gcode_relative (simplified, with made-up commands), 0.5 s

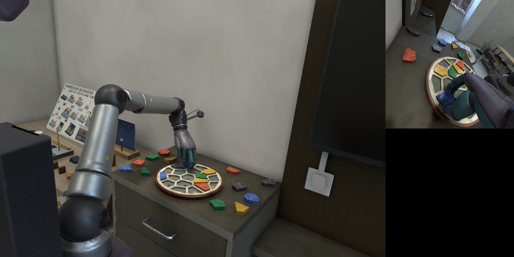R 586 -11 38, 8 -3 -100, -63 -78 -3, 27, tips 15 26 124, 24 66 126, 6 69 125, -11 42 56, -22 42 51. Base. Camera -351 -512 548, 84 44 -32, 48 -87 6

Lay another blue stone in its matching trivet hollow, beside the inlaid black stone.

G91 G1 X0.5 Y-0.2 Z-1.0 A-0.3 B2.0 C0.0 S11.9
